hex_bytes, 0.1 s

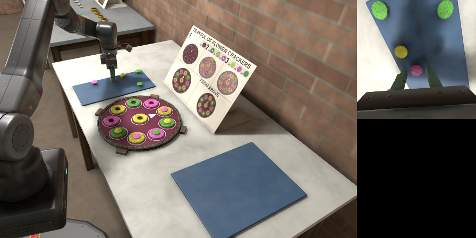R -280 706 1163, 0 100 0, 25 0 -97, 44. Base. Camera 739, 3 63 77, 100 -4 0

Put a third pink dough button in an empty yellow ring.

7FB80C807800800800C99800800800
